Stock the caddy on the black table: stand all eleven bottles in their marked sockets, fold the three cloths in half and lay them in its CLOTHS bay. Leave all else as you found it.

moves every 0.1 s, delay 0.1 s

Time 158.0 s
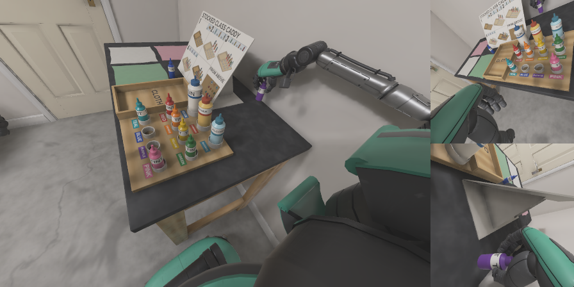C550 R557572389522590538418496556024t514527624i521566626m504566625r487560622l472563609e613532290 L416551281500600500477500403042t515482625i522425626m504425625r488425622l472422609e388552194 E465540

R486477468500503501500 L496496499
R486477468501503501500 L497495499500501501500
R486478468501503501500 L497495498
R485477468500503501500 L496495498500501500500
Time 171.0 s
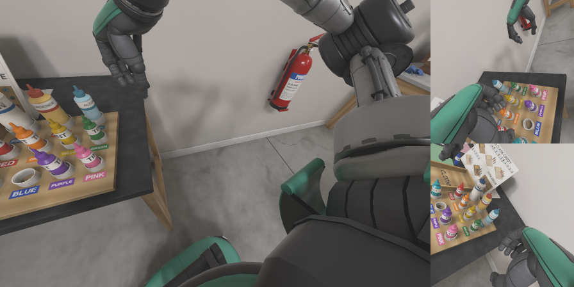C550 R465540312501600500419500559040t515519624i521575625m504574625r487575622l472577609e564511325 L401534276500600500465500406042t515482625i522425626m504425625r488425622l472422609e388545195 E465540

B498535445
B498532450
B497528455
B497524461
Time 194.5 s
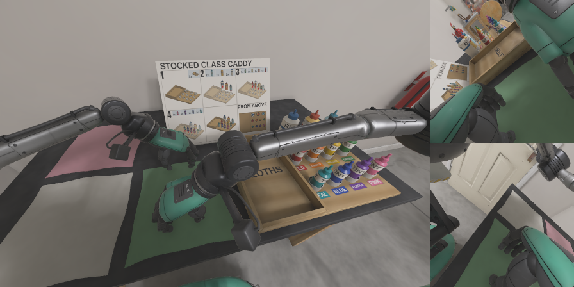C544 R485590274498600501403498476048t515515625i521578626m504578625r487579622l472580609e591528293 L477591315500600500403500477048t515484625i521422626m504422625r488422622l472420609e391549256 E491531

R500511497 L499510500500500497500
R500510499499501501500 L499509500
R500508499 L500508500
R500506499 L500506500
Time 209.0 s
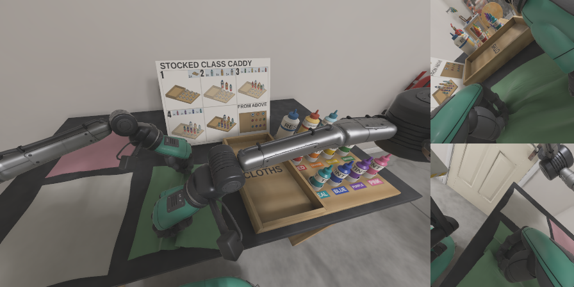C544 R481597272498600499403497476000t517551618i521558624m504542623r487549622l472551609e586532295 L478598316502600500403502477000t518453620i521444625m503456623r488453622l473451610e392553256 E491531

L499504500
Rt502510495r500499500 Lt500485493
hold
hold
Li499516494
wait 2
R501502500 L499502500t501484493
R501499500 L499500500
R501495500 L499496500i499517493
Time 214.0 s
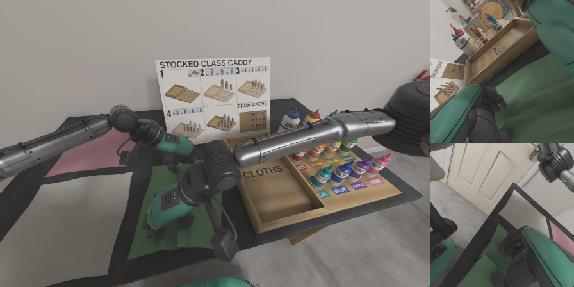C544 R479595271499600499403499476040t515519625i521574625m504574625r487574622l473576609e584530296 L479596315502600500403502477040t515480624i521426626m504425625r488425621l473423609e393553256 E491531

R500504499
L500501500
hold
L500501500
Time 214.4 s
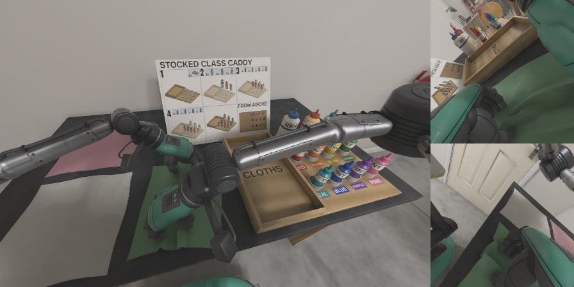C544 R479596272499600499403499477040t515519624i521574625m504574625r487574622l473576609e584531296 L479597316502600500403502477040t515481624i521426626m504425625r488425621l473423609e393554256 E491531

hold
Rt501500500m500501500
hold
Rt501507500i500495500m500495500r500493500l500496500 Lt500494501i500506500m500505501r500505500l500505500
Rt500512500i500490500m500489500r500488500l500490500 Lt500489500i500512500m500510500r500511500l500510500
Rt500513500i500489500m500488500r500492499l500489500 Lt500487500i500512500m500512500r500512500l500511500
R500502500t501507499i500499500m500499500l500495500 Lt501492498i499502499m500501499r500506500l500506500
Rt502517496i499495499m500498499r500496500l500495500 Lt501485496i499505498m500502499r500505500l500506500
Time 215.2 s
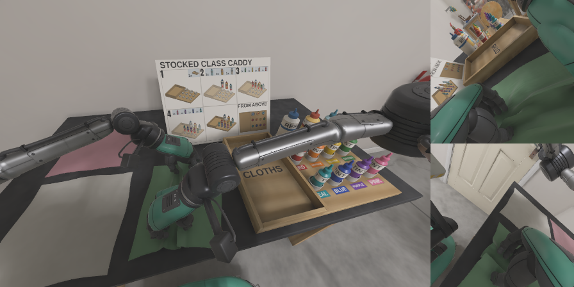C544 R479596272500600499403499476029t514521626i521566625m504564625r487565622l473567610e584531296 L479597316501600500403501477026t515477625i521436626m504435625r487435621l473432609e393554256 E491531

Rt502524494i499491498m500496499r500495500l500495500 Lt502480494i499508497m500504498r500504500l500505500
Rt502524494m500495499 Lt502482495m500505499
Rt501513496 Lt501491498
Rt501506498i500494498m500497499r500498500l500498500 Lm500501500
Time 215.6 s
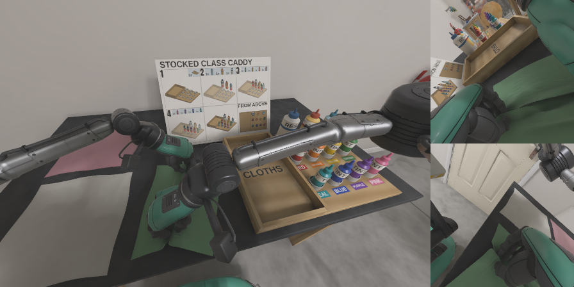C544 R479596271499600499403499476004t516541621i521560624m504561624r487560621l473561610e584531296 L479598315502600500403502477002t516458620i520443623m504439624r487441621l472439609e393554256 E491531

Rt501503499r500498500 Lt500496499i500503500m500502500r500501500l500501500
Rt500502500r500498500l500498500 Li500504499r500502500
Rt500501500i500497499m500499500r500498500 Lm500502500l500502500
Rt500499501i500498500m500500501 Lt500498500i500503500r500502500l500502500
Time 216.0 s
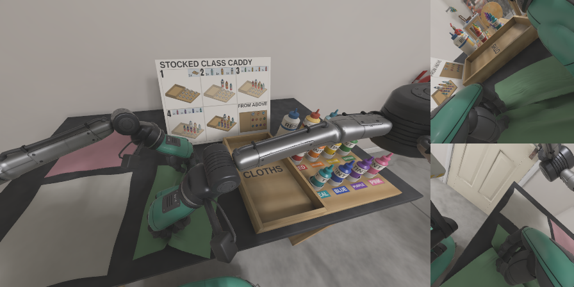C544 R479596271499600499403499476000t516544620i521558624m504558623r487557621l472559610e584531296 L479597315502600500403502477001t516457621i520443624m504441624r488443621l472440609e393554256 E491531

Rt500497502l500499500 Lt500501501i500502500m500500501
Rt500495502i500499500m500501501r500499500 Lt499502501i500501500r500502500l500501500
Rt499495502r500498500l500498500 Lt499503501l500502500
Rt499496502i500500501 Lt499504501
Rt500496501i500501501 Lt500504502i500499501r500501500
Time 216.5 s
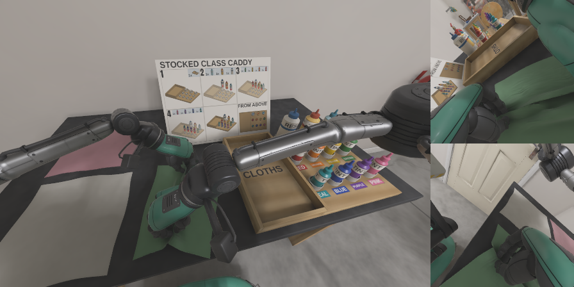C544 R479596271499600499403499476003t516540622i521558624m504558624r487556621l472558610e584531296 L479597315502600500403502477002t516459622i520443624m504441625r488445621l472442609e393554256 E491531

Rr500499500 Lt500504501
Rm500500501l500499500
Rt500499501 Lr500501500
Lt500501501
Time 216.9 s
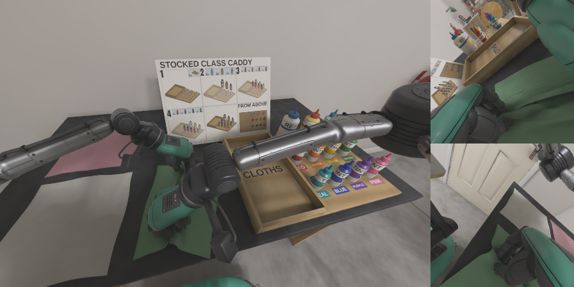C544 R479596271499600499403499476007t515536623i521558625m504558625r487554621l472556610e584531296 L479597316502600500403502477007t515464623i520443625m504441625r488446621l472444609e393554256 E491531

hold
Rr500499500 Lt500501501
Ri501500500l500499500 Ll500501500
Rt500502499i500498500m500499500 Lt500498499i500501500m500501500
Rt500508498i500496499m500497499 Lt501492498i500504499m500503500
Rt501514495i499493497m500496498 Lt501487495i500507498m500504499
Rt501514495i500492497m500496498r500499500 Lt501487495i500508497m500504499r500501500l500501500
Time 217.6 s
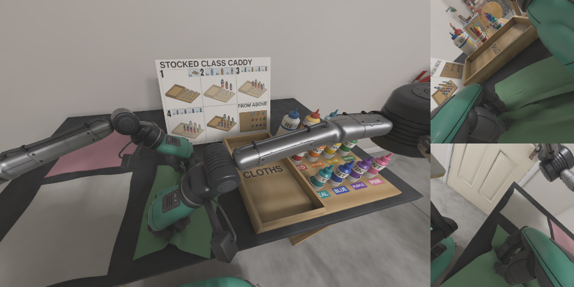C544 R479596271499600499403499476004t516539623i521557625m504557625r487553621l472555609e584531296 L479597316502600500403502477004t516461623i520444625m504442625r488446621l472445609e393554256 E491531

Rm500497499 Lt501488496
Lt501489496i500508497r500501500
Ri499492498l500499500 Lm500503499r500501500
Ll500501500
Rt501510496
Ri500492497m501498500r500499500
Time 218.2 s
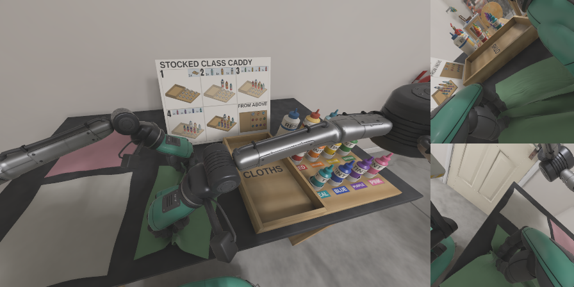C544 R479596271499600499403498476000t515544622i521556625m504554624r487552621l472554609e584531296 L479597316502600500403502477000t516458623i521444625m504443625r488448621l472446609e393554256 E491531

Rl500499500
hold
Rm500498499 Li499509497
hold
R501500499 Lt501489496m501503499
R501499499 L500499500r500501500
R501497500i499492497 L500497500m500504499
R500495500 L500495500t501488496
R500494500 L500493500t501488495l500501500
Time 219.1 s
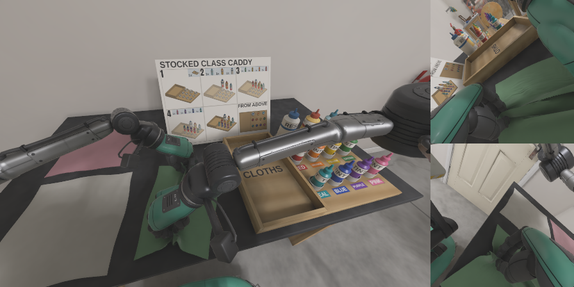C544 R479596271499600499403499476000t515544622i522556625m504554624r487551621l472553609e584531296 L479597315502600500403502477000t516458623i521444625m504444625r488449621l472446609e393553256 E491531

R500493499 L500492500i499510497
R500492500 L500492500t501488495r500501500
R500491500 L500492499e499493501
R500492500 L500492499m501503498
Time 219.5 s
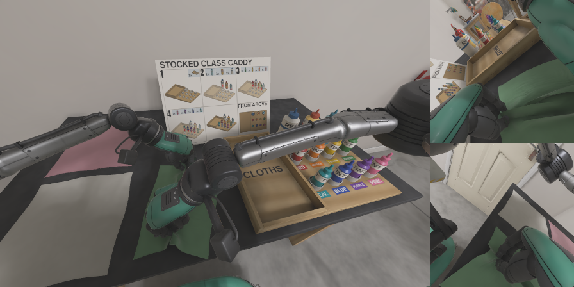C544 R479593271499600499403499476000t515544622i521556625m504554624r487551621l472553609e584529296 L479594316502600500403502477000t516458623i520444626m504445625r488449621l472447609e393552256 E491531

R500493500 L500493500
R500495500 L500496500
Lm500503499
hold
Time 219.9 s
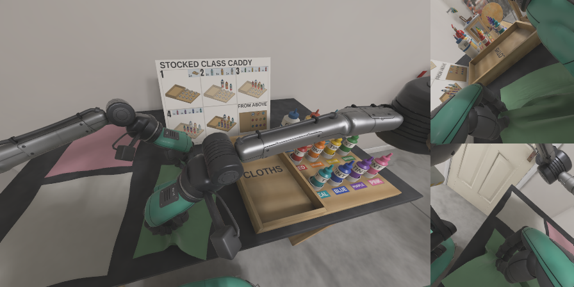C544 R479590272499600499403499476000t515544622i521556625m504554624r487551621l472553609e585528296 L479591316502600500403502477000t516458623i520444626m504445624r488450621l472447609e393551257 E491531

hold
R501495500 L500495500
R503490500 L500489499
R505486501 L501484499
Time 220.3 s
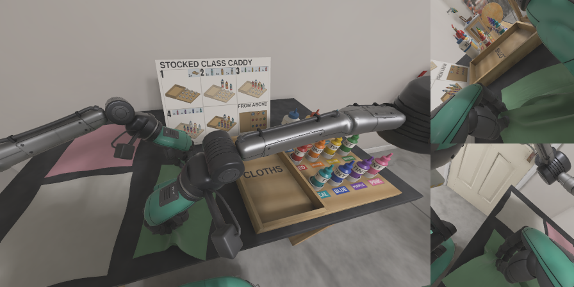C544 R480588272499600499403499476000t515544622i521556625m504554624r487551621l472553609e585528295 L479590316502600500403502477000t516458623i520444626m504446624r488450621l472447609e393550257 E491531

R506483501 L500482500500500501500
R507479501 L500479500
R508477501 L500477500
R508477501e511489493 L500475499
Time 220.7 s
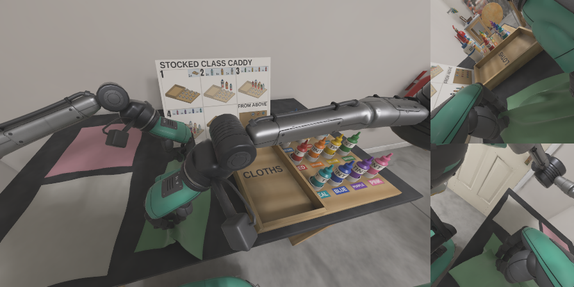C544 R483581272499600499403499476000t515544622i521556625m504554624r487551621l472553609e589526293 L479582316501600500403501477000t516458623i520444626m504446624r488450621l472447609e393548258 E491531

R508476501 L500475499
R508476501 L500475499500499501500
R507477501499500501500 L500477499
R505479501 L500478500
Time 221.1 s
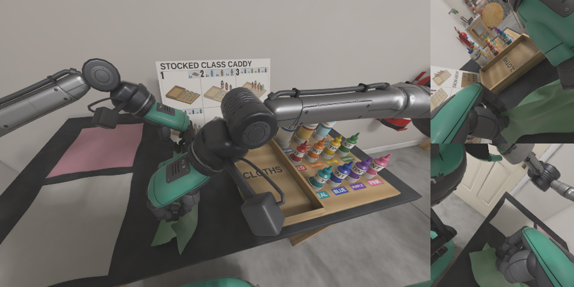C544 R486571273499600499403499476000t515544622i521556625m504554624r487551621l472553609e593522291 L479572316500600500403500476000t516458623i520444626m504446624r488450621l472447609e393544260 E491531

R504481501500500500500 L500480500
R502484500 L500483500
R500487500 L500487500
R499491500 L500491500
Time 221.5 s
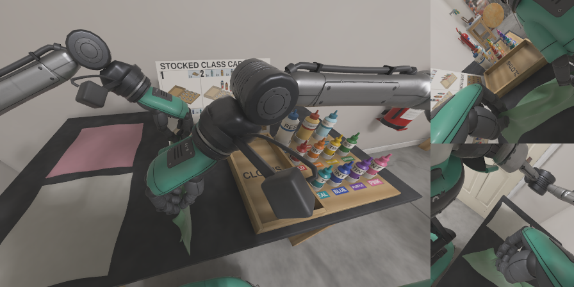C544 R487564273498600499403498476000t515544622i521556625m504554624r487551621l472553609e595520289 L479564316500600500403500476000t516458623i520444626m504446624r488450621l472447609e394541261 E491531

R500494500 L500494500
hold
R500499500
hold
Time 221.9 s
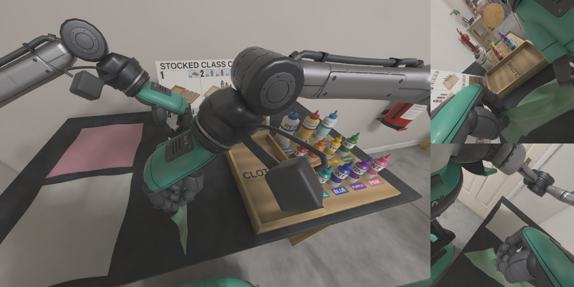C544 R487562273498600499403498476000t515544622i521556625m504554624r487551621l472553609e595520289 L479562316500600500403500476000t516458623i520444626m504446624r488450621l472447609e395540262 E491531

hold
hold
hold
hold
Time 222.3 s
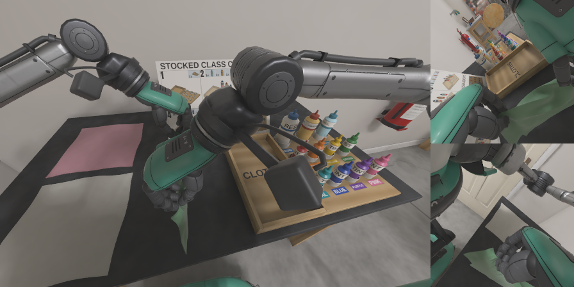C544 R487562273498600499403498476000t515544622i521556625m504554624r487551621l472553609e595520289 L479562316500600500403500476000t516458623i520444626m504446624r488450621l472447609e395540262 E491531

hold
hold
hold
hold
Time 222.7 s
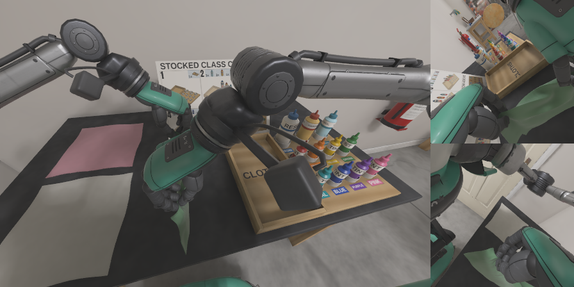C544 R487562273498600499403498476000t515544622i521556625m504554624r487551621l472553609e595520289 L479562316500600500403500476000t516458623i520444626m504446624r488450621l472447609e395540262 E491531

hold
hold
hold
hold
hold
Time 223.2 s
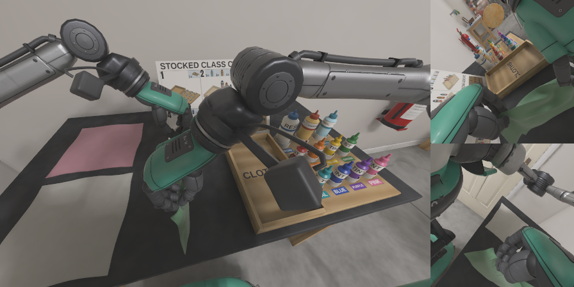C544 R487562273498600499403498476000t515544622i521556625m504554624r487551621l472553609e595520289 L479562316500600500403500476000t516458623i520444626m504446624r488450621l472447609e395540262 E491531

hold
R504500502 L504500502
R509501505500500499500e508500495 L510500505500500499500
R516502510500500498500e513501492 L517501509500500498500e510498510
R521502513501500498500 L522502513500500498500
